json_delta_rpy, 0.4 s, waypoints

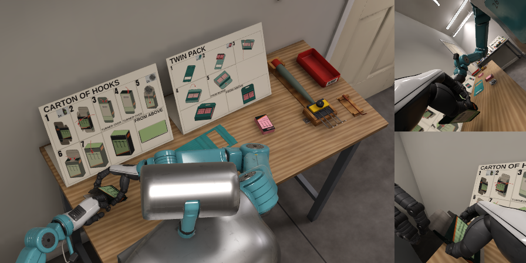R 423 -24 126, -9 70 -70, 99 15 2, 58, tips 15 11 124, 22 83 126, 4 84 125. L 362 27 164, 9 -60 -80, -14 78 -61, 8, tips 15 -35 124, 21 -58 126, 4 -58 125. Base. Camera -318 417 1567, 42 -45 -79, -65 -76 9

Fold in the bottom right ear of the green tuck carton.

{"right": {"position": {"x": 0.2, "y": -0.2, "z": -0.2}, "grip": 0.45, "thumb": {"thumb_x": 1.9, "thumb_y": 30.1, "thumb_z": -5.8}, "index": {"index_x": -0.8, "index_y": -20.8, "index_z": -3.0}, "middle": {"middle_x": 0.1, "middle_y": -12.7, "middle_z": -2.8}}, "left": {"position": {"x": 27.7, "y": -11.4, "z": -16.4}, "rotation": {"roll": 0.1, "pitch": -0.4, "yaw": -0.6}, "grip": 0.09, "thumb": {"thumb_x": -0.3, "thumb_y": -0.2, "thumb_z": 0.9}, "index": {"index_x": 0.0, "index_y": -0.9, "index_z": 0.1}, "middle": {"middle_x": 0.0, "middle_y": 0.4, "middle_z": 0.2}}, "base": {"forward": -1.0, "left": 1.0, "turn_left": 0.0}}
